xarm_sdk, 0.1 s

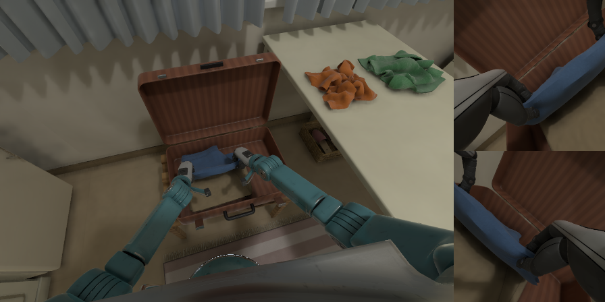R 547 -121 535, 14 18 -97, 95 26 18, 2, tips 19 36 125, 21 53 126, 9 52 125. L 523 73 535, 19 -8 -98, -98 -3 -18, 3, tips 15 -37 124, 21 -55 125, 6 -56 126. Base. Head -10 58. Camera 175 -12 1254, 52 -9 -85, -17 -99 0
right.set_servo_cartesian([547.1, -120.6, 534.8, 169.4, -7.7, 107.0])
right.set_gripper_position(20)
right.move_thumb(19.5, 35.6, 124.7)
right.move_index(21.5, 53.4, 125.7)
right.move_middle(8.6, 52.3, 125.3)
left.set_servo_cartesian([522.7, 73.5, 535.4, -169.4, -4.8, -89.1])
left.set_gripper_position(29)
left.move_thumb(14.5, -37.3, 124.0)
left.move_index(21.5, -55.0, 125.4)
left.move_middle(6.4, -56.2, 126.1)
base.move(0.0, 0.0, 0.0)
head.move(-9.9, 58.0)

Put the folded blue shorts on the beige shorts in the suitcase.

right.set_servo_cartesian([536.4, -121.9, 523.7, 170.5, -7.7, 106.8])
right.set_gripper_position(0)
right.move_thumb(20.3, 75.6, 103.1)
right.move_index(18.2, 27.6, 111.4)
right.move_middle(4.9, 39.0, 118.2)
left.set_servo_cartesian([511.1, 72.3, 524.3, -170.4, -5.1, -89.0])
left.set_gripper_position(0)
left.move_thumb(20.4, -75.2, 103.8)
left.move_index(18.9, -29.4, 111.6)
left.move_middle(5.2, -41.2, 117.5)
head.move(-9.9, 57.9)
